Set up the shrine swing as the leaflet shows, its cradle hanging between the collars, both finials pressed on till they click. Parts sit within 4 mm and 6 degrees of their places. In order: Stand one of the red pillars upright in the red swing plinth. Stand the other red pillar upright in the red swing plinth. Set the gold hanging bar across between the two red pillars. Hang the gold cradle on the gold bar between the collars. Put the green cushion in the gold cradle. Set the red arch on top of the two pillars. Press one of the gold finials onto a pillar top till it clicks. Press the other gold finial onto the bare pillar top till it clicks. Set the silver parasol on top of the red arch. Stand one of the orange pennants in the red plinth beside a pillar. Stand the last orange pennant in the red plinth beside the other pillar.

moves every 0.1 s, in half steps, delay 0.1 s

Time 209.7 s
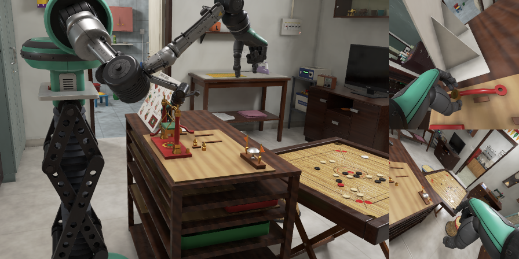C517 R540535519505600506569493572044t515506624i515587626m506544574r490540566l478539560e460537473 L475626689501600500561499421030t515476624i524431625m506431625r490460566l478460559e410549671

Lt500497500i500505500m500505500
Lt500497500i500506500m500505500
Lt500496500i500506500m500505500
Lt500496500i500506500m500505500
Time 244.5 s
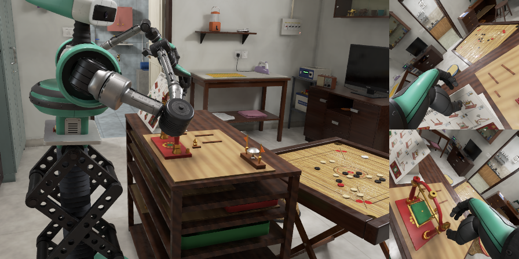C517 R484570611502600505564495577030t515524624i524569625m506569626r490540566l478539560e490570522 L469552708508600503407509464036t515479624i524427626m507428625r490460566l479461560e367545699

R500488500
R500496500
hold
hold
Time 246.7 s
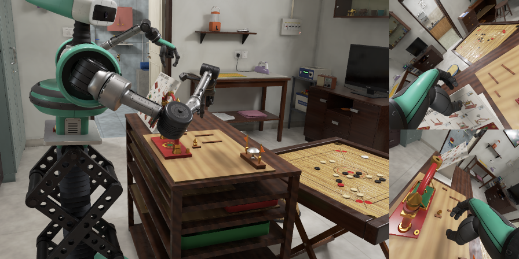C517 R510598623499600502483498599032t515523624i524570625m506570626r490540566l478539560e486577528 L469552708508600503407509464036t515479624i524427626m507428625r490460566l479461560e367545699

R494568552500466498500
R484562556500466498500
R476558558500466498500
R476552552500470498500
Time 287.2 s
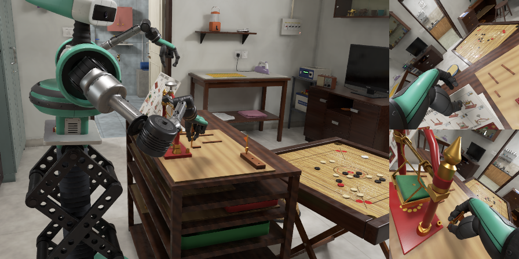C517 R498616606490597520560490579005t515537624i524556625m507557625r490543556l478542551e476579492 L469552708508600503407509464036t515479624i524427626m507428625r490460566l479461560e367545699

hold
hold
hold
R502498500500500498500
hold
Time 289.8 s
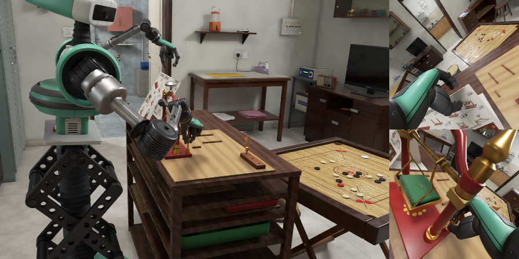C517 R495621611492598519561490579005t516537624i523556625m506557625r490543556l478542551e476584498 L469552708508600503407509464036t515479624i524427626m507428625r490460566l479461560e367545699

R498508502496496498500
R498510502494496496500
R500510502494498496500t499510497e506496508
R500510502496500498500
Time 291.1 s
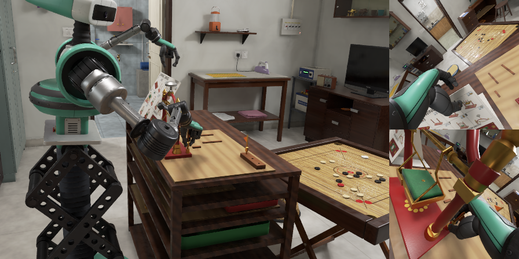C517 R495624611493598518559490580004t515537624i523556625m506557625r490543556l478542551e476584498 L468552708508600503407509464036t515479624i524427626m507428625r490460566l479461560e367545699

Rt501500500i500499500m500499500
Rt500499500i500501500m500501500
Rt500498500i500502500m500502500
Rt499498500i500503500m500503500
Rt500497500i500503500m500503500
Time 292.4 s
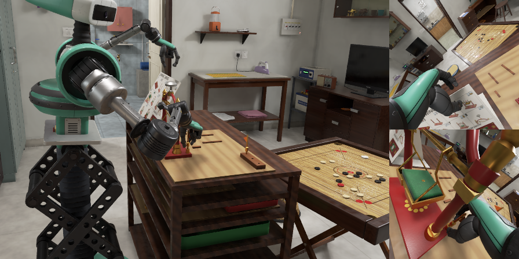C517 R495624611492598518559490580024t515527624i523566625m506566625r490541564l478540558e477584498 L469552708508600503407509464036t515479624i524427626m507428625r490460566l479461560e367545699

R500458500r500500502
R500448500r500499501
R500442500
R500442498
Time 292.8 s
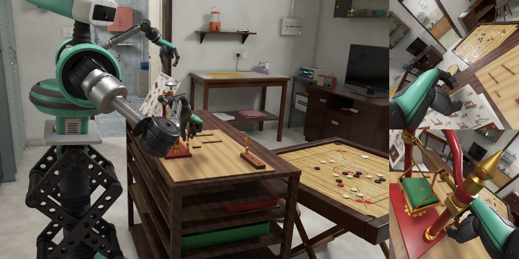C517 R495614611493598518559490580024t515527624i523566625m506566625r490540566l478540559e479581498 L469552708508600503407508464036t515479624i524427626m507428625r490460566l479461560e367545699

R500450500
R500464500
R500480500
R500490500
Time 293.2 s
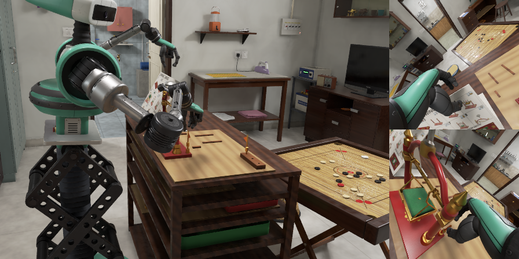C517 R495605611492598518559490580024t515527624i523566625m506566625r490540566l478540559e481578499 L469552708508600503407509464036t515479624i524427626m507428625r490460566l479461560e367545699

hold
hold
hold
hold
R504496490 L502500506498498498500t500495500i500505500m500505500
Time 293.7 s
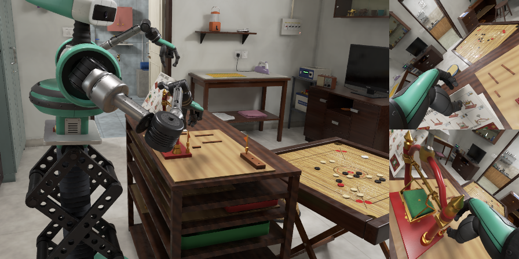C517 R495604611492598518559490580024t515527624i523566625m506566625r490540566l478540559e481578499 L469552708508600503407509464036t515479624i524427626m507428625r490460566l479461560e367545699

R510488478500498498500 L506502514494496496500
R520478460498496498500 L510506524490492494500t500499500i500502500m500501500
R528468444498494498500 L516510534486490492500t500494499i499504499m500503499r500500499l500500499
R536458430498494498500e490450436 L520514546480486488500t500499500i500502500m500501500r500499500l501500500
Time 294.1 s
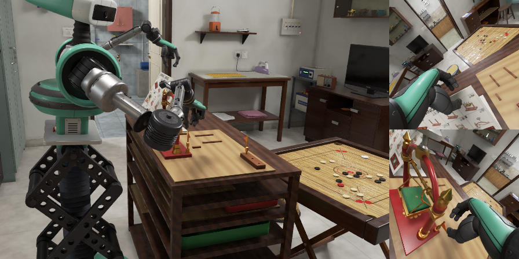C517 R499600603493598517557490582024t515527624i523566625m506566625r490540566l478540559e480574492 L471553713512599496409510459028t515475624i524432625m507431625r490460566l479461559e367546699

R540454420498494496500e482446432 L522514552478484488500t500494499i499504499m500504499r500500499l500500499
R542452416498492496500 L522512548480484488500t501491498i500505499m500505499r500500497l501500498
R540452414496492496500 L518510540484486488500t500501500i500499500m500499500r500500501l500500501
R542452414496492498500 L512510528490490492500l500500501
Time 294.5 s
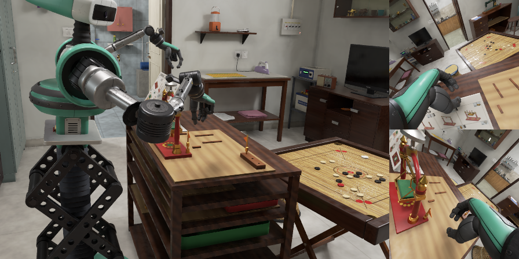C517 R508590585496599514552490585024t515527624i523566625m506566625r490540566l478540559e475563478 L476556723522596483415510448016t516467623i523436625m507436624r490460564l479461558e370549699

R542452416496492498500 L508504518494494496500r500500502
R542452416498492496500 Lt500503501
R540452416498492496500
R540452414496492498500
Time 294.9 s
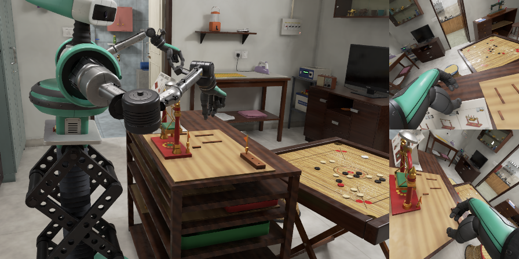C517 R517580567498599513547490588024t515527624i523566625m506566625r490540566l478540559e467554468 L477557725524595481417510445026t515473624i524433625m507433625r490460566l479461560e372550699

R540452414496492498500
R540452416496492496500
R542454416496492496500
R542454416496492498500
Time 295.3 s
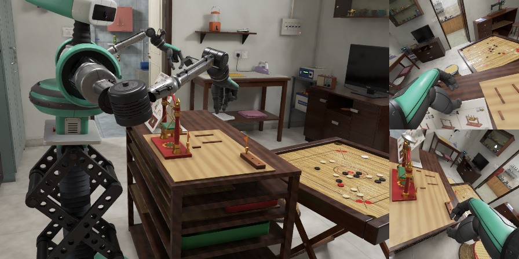C517 R526570549500599510541491591024t515527624i523566625m506566625r490540566l478540559e463549464 L477557725524595481417510445026t515474624i524433625m507432625r490460566l479461560e371550699

R540454416496492498500
R540452416498492496500 L500500500
R540452418498494496500
R536458426496494498500
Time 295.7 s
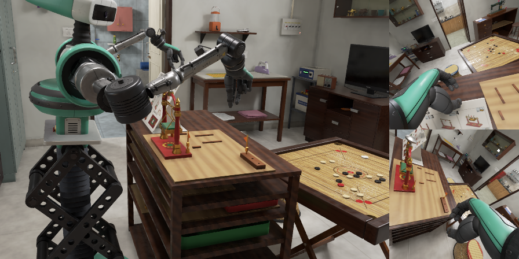C517 R535559530501600509536491593024t515527624i523566625m506566625r490540566l478540559e463547464 L477557725524595481417510445026t515474624i524433625m507432625r490460566l479461560e371550699

R532466436496494498500
R522476454498496498500
R514484472498498498500
R506492488
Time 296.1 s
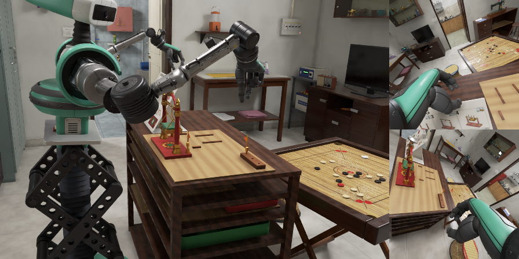C517 R540554520502600508532492594024t515527624i523566625m506566625r490540566l478540559e466548466 L477557725524595481417510445026t515474624i524433625m507432625r490460566l479461560e371550699

hold
hold
hold
R500494500 L500494500
R498482498e502490504 L498480500500500498500e506498498
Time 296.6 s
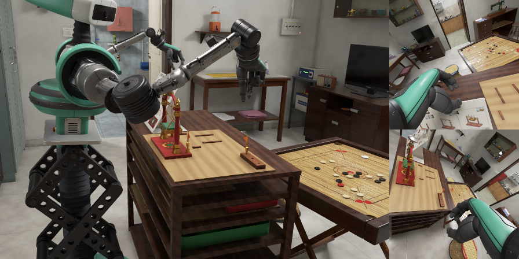C517 R540553520503600507532493594024t515527624i523566625m506566625r490540566l478540559e467548467 L477557725524595481417510445026t515474624i524433625m507432625r490460566l479461560e372550699

R498464498e504478506 L498464500e508486496
R498450500500500498500e506470512 L498452498e510472496
R498446500e512472516 L498446498e516472496
R500450500e510470516 L500448500e516470496
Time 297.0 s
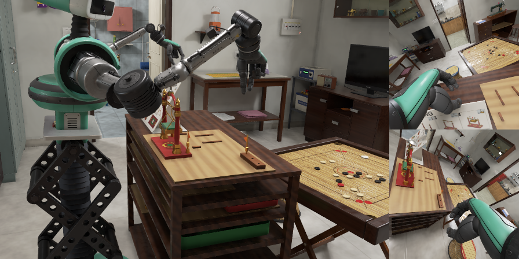C517 R540545519503600507532492594024t515527624i523566625m506566625r490540566l478540559e468542469 L477548725525595481417511445026t515474624i524433625m507432625r490460566l479461560e374546699

R502456500e508468514 L502454500e512468496
R502458502e506466512 L502458500e510466496
R502458502e506466512 L502460500e510466496
R500462500e506470512 L502464500e508468496
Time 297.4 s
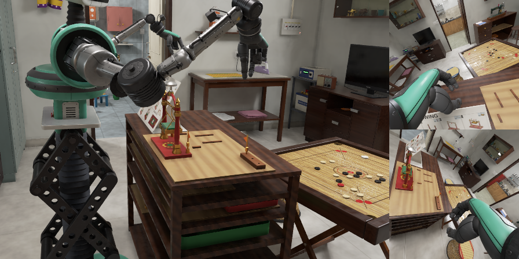C517 R540535519503600507532492594024t515527624i523566625m506566625r490540566l478540559e470535472 L477538725525595481417511445026t515474624i524433625m507432625r490460566l479461560e377539698

R500474500e502476508 L500476500e502472496
Re502492508 L500492500500500502500e504490496
hold
hold
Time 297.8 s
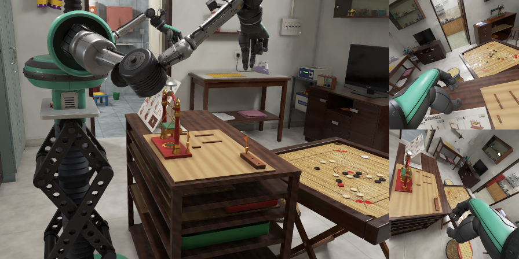C517 R540530519503600507532492594024t515527624i523566625m506566625r490540566l478540559e470533473 L477533725524595481417510445026t515474624i524433625m507432625r490460566l479461560e377535697

hold
hold
B500499499
B499494492
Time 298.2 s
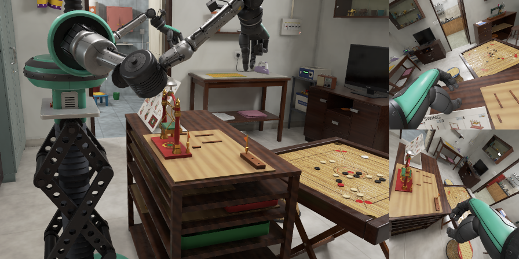C517 R541530519503600507532492594024t515527624i523566625m506566625r490540566l478540559e470533473 L477534725524595481417510445026t515474624i524433625m507432625r490460566l479461560e378536697

B496485479
B493475465
B490466453
B488460445
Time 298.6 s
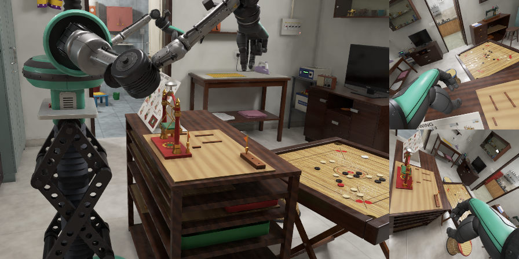C517 R537530503504600506539493592024t515527624i523566625m506566625r490540566l478540559e461533457 L489534712523595478413510452026t515474624i524433625m507432625r490460566l479461560e390536688

B487457441
B487458442
B488462446
B491468454
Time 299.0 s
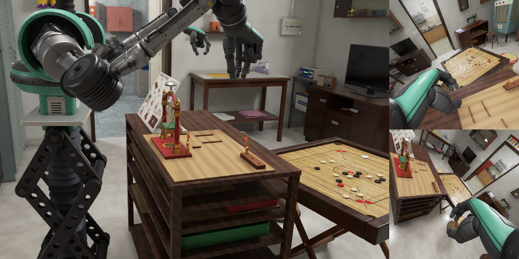C517 R523531457505600506555492583024t515527624i523566625m506566625r490540566l478540559e441533428 L512533672519595476406510468026t515474624i524433625m507432625r490460566l479461560e411536668

B494476466
R502498508 B496486481
B499494491
R502496512498500502500 B503493486
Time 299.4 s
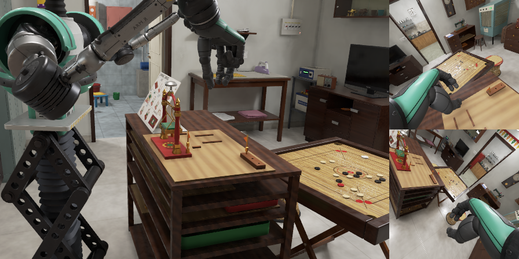C517 R513531437506600506562492578024t515527624i523566625m506566625r490540566l478540559e432533418 L521533652517595475404510476026t515474624i524433625m507432625r490460566l479461560e418536659

R500496510 B507486471
B510477455
B512470443
R504508478 B514465435
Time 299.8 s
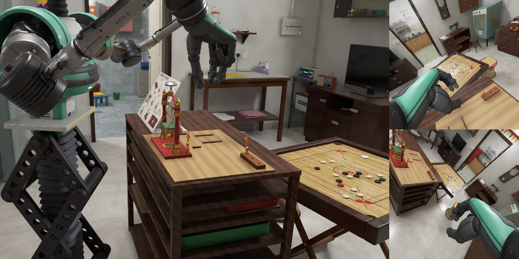C517 R506529422505600504569494572024t515527624i523566625m506566625r490540566l478540559e421533405 L535534635514595472402510485026t515474624i524433625m507432625r490460566l479461560e437536647

B514463430
B514463431
B513467436
B511472445
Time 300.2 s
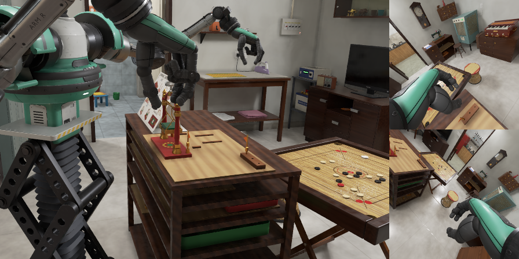C517 R486531382506600504582493556024t515527624i523566625m506566625r490540566l478540559e400533387 L558533585508595470401510506026t515474624i524433625m507432625r490460566l479461560e464536620

B508478456
B506486472
B503494488
hold
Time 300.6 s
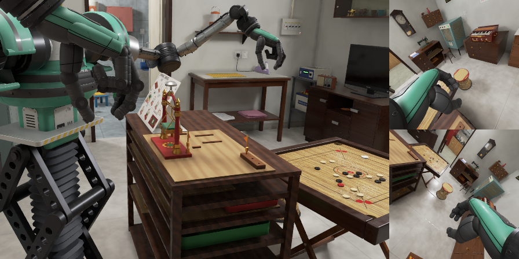C517 R471531364507600504588492546024t515527624i523566625m506566625r490540566l478540559e389533380 L566533557505595470402510517026t515474624i524433625m507432625r490460566l479461560e475536606

hold
hold
hold
hold
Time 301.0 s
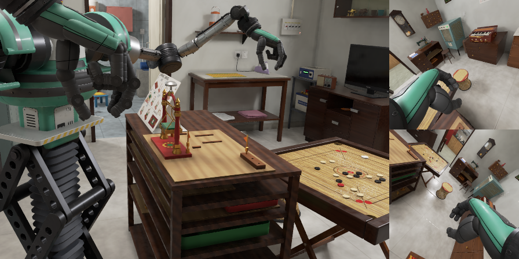C517 R471530367506600503588493546024t515527624i523566625m506566625r490540566l478540559e389533380 L566534560505595469402510517026t515474624i524433625m507432625r490460566l479461560e474536607

hold
Le494484510
Le488466520
Le486460522
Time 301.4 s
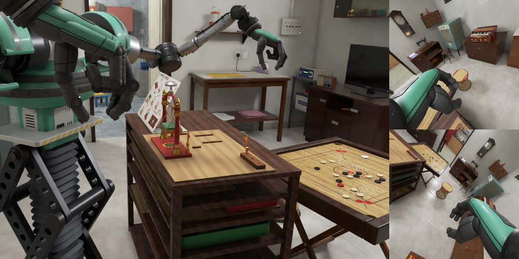C517 R471530365506600503588493546024t515527624i523566625m506566625r490540566l478540559e389533380 L566533558505595470402510517026t515474624i524433625m507432625r490460566l479461560e473532609

Le488464518
Le490468514
L500498498e490470512
Le492480508
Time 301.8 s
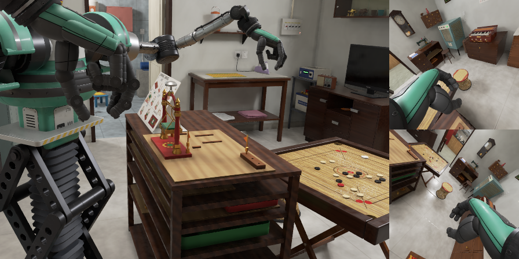C517 R471530365506600503588493546024t515527624i523566625m506566625r490540566l478540559e389533380 L566534559505595470402510517026t515474624i524433625m507432625r490460566l479461560e471525612

hold
hold
hold
hold
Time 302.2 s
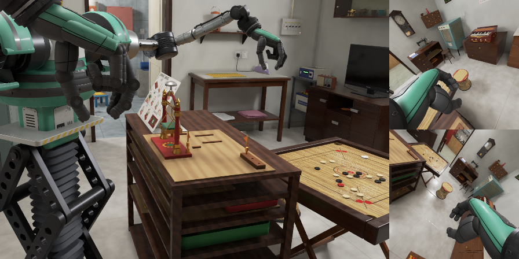C517 R471530366506600503588493546024t515527624i523566625m506566625r490540566l478540559e389533380 L566533559505595469402510517026t515474624i524433625m507432625r490460566l479461560e470524612

hold
L498508506
L498520516
L496538532
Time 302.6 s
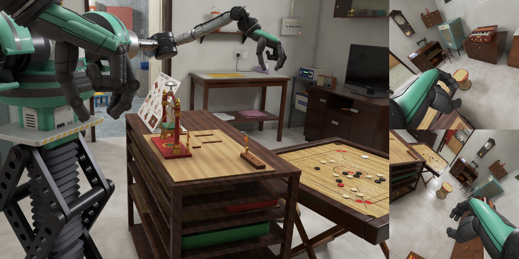C517 R471530365506600503588493546024t515527624i523566625m506566625r490540566l478540559e389533380 L566536560505595469402510517026t515474624i524433625m507432625r490460566l479461560e469524613

L496554544
L494570554
L494578560
L492582562
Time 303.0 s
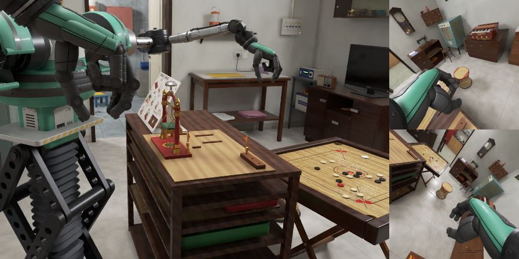C517 R471530366506600503588493546024t515527624i523566625m506566625r490540566l478540559e389533380 L565550571505595469402510517026t515474624i524433625m507432625r490460566l479461560e461519619

L492582562500500498500
L494582564
L494582562
L492580560
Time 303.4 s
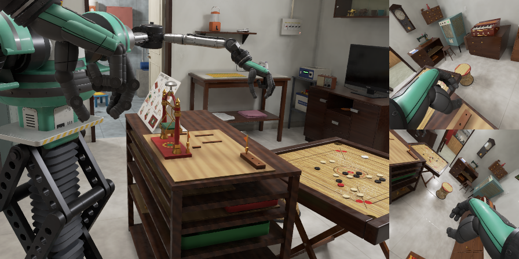C517 R471530365506600503588493546024t515527624i523566625m506566625r490540566l478540559e389533380 L564568584505595469402511517026t515474624i524433625m507432625r490460566l479461560e456515621

L492576558
L494572556
L494570552
L494568552
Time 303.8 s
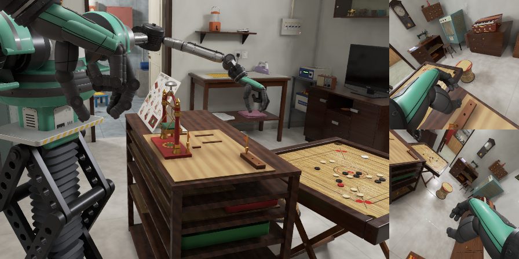C517 R471530365506600503588493546024t515527624i523566625m506566625r490540566l478540559e389533380 L562584597505595469402511517026t515474624i524433625m507432625r490460566l479461560e456517621

L494568552
L494568552
L494566550
L494560546
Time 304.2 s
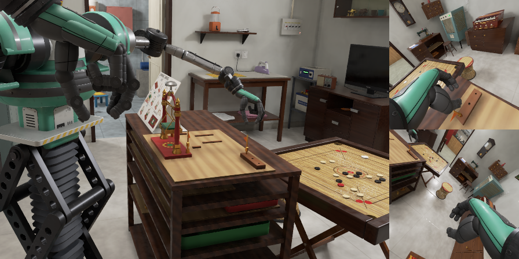C517 R471530365506600503588493546024t515527624i523566625m506566625r490540566l478540559e389533380 L561598608505595469402511517026t515474624i524433625m507432625r490460566l479461560e459523619

L496552540
L496536528
L498522516
L498510508
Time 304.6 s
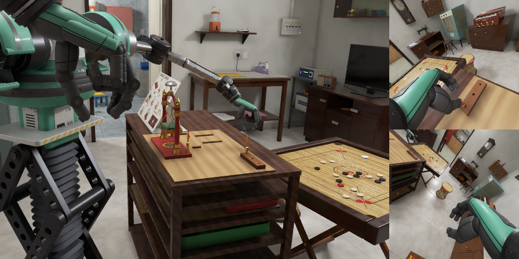C517 R471530366506600503588493546024t515527624i523566625m506566625r490540566l478540559e389533380 L561607615505595470402511517026t515474624i524433625m507432625r490460566l479461560e462529617

hold
hold
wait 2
L500502500
L500506500
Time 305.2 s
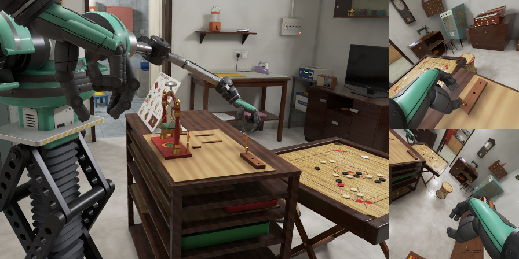C517 R471530365506600503588493546024t515527624i523566625m506566625r490540566l478540559e389533380 L561607615505595470402511517026t515474624i524433625m507432625r490460566l479461560e462529617

L498518498500498498500
L498528498500496498500
L498542498
L500552496
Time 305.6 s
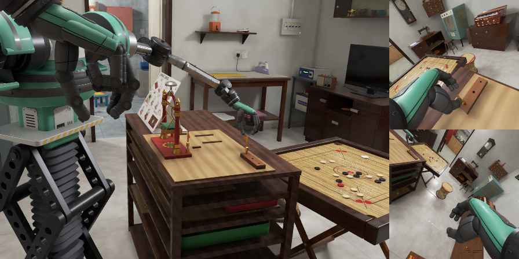C517 R471530365506600503588493546024t515527624i523566625m506566625r490540566l478540559e389533380 L560612615507595470402512515026t515474624i524433625m507432625r490460566l479461560e463533616

L500556496
L500554498
L500542498e506542482
L500530498500498500500
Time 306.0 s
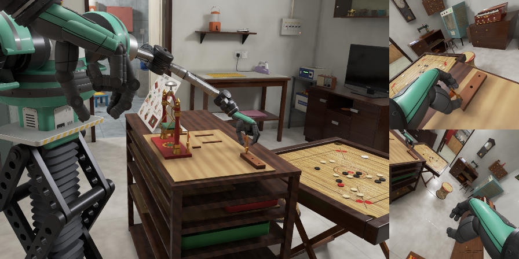C517 R471530365506600503588493546024t515527624i523566625m506566625r490540566l478540559e389533380 L561624614507595470402512515026t515474624i524433625m507432625r490460566l479461560e465542612

L498520500
L500510500500500500500
L500504500
hold
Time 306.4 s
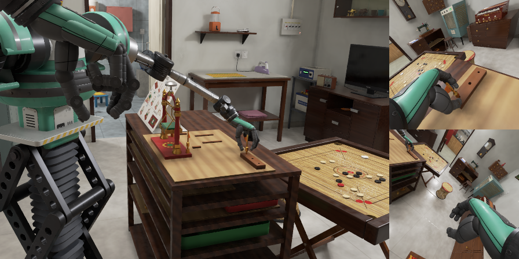C517 R471530365506600503588493546024t515527624i523566625m506566625r490540566l478540559e389533380 L560627614507595470402511514026t515474624i524433625m507432625r490460566l479461560e466545610

hold
Lt500495500i500504500m500504500
hold
Lt500495500i500505500m500504500
Lt500496500i500505500m500504500
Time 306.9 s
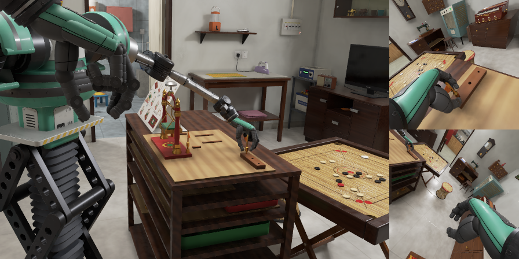C517 R471530365506600503588493546024t515527624i523566625m506566625r490540566l478540559e389533380 L561627614507595470402511514019t515470624i524436625m507436625r490460566l479461560e466545610

Lt500496500i500505500m500504500
Lt500496500i500505500m500504500
Lt500496500i500505500m500504500
Lt500495500i500505500m500504500
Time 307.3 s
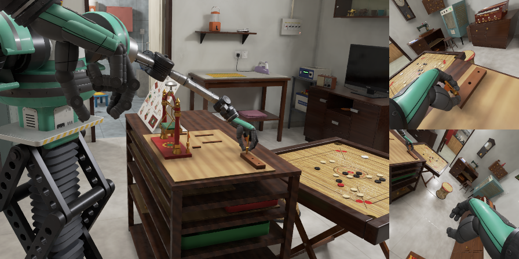C517 R471530365506600503588493546024t515527624i523566625m506566625r490540566l478540559e389533380 L561627614507595470402511514009t515465624i524442625m507440625r490460566l479461560e466545610

Lt499500500i500506500m500505500
Lt500496498i499502499m500501499
Lt501491497i499502498m499502498r500500498l500499498
Lt502485495i499503498m499503498r500500497l501500497
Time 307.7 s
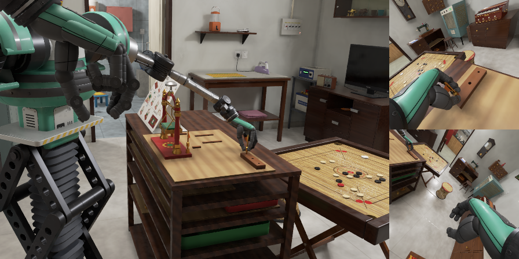C517 R471530365506600503588493546024t515527624i523566625m506566625r490540566l478540559e389533380 L561627614507595470402511514007t515465625i524445626m507442625r490460566l479461559e466545610

Lt501488496l501499497
Li499505498m500505498r500500497l501499497
Lm500506497r500500497
Ll500500498
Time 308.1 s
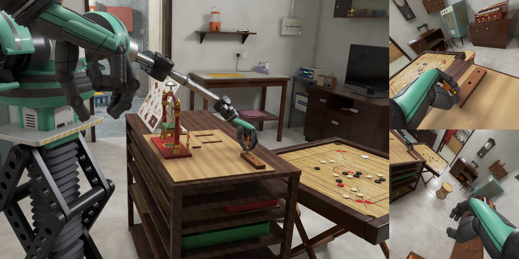C517 R471530365506600503588493546024t515527624i523566625m506566625r490540566l478540559e389533380 L561627614507595470402511514004t515462624i524445625m506442625r490460562l479460556e466545610

Lr500500497l500500498
hold
L500498500m500505498r500499497l500499498
L500494500e494502504
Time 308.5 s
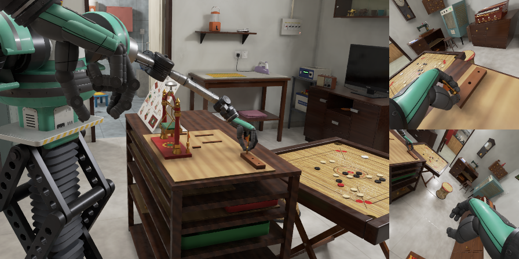C517 R471530365506600503588493546024t515527624i523566625m506566625r490540566l478540559e389533380 L561627614507595470402511514004t515462624i524445625m506442625r490460559l479460553e466545610

L500488500e490498506
L500480500r499499498l500499498e490490510
L500472500e488482514
L498470500e488482516
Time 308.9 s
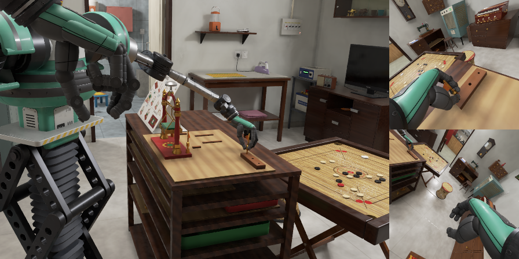C517 R471530366506600503588493546024t515527624i523566625m506566625r490540566l478540559e389533380 L561624614507595470402512514004t515462624i524445625m506442625r490459557l478459551e464543613

L498470500r500498499e490482514
L500474500e492484510
L500482500e494490506
L500490500
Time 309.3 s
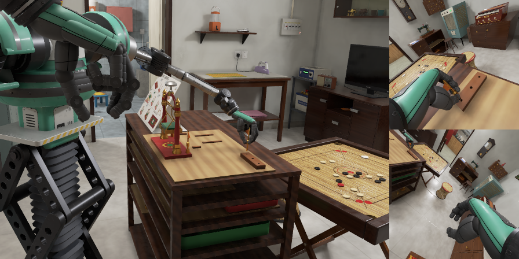C517 R471530365506600503588493546024t515527624i523566625m506566625r490540566l478540559e389533380 L561619614507595470402512515004t515462624i524445625m506442625r490457556l478458551e462540615

L500496500
hold
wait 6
L498498502
Lt500491497
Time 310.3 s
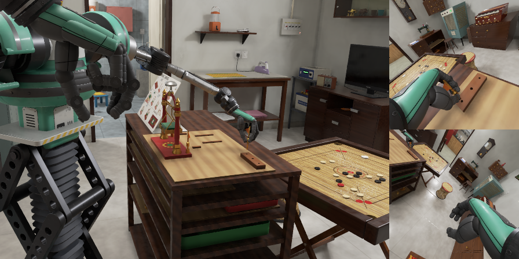C517 R471530365506600503588493546024t515527624i523566625m506566625r490540566l478540559e389533380 L560618614507595470402512515004t515462624i524445625m506442625r490457556l478458551e461539615

hold
L500500500
L500498500
L496492504
L490482510
